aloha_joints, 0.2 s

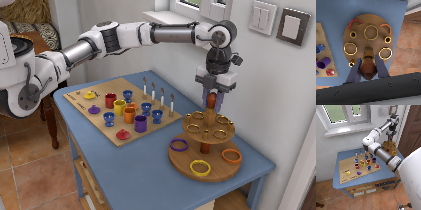R joints -24 94 80 94 -95 -99 103, 732 -206 202, 0 0 -100, 11 -99 0, 31. Torso joints 612. Base. Camera 96 -630 644, 59 62 -51, 73 -68 3
[-0.426, 1.638, 1.398, 1.645, -1.651, -1.737, 1.797, 0.29, 0.612, 0.000, 0.000, 0.000]

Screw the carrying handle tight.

[-0.425, 1.638, 1.397, 1.645, -1.651, -1.737, 1.811, 0.41, 0.612, 0.000, 0.000, 0.000]
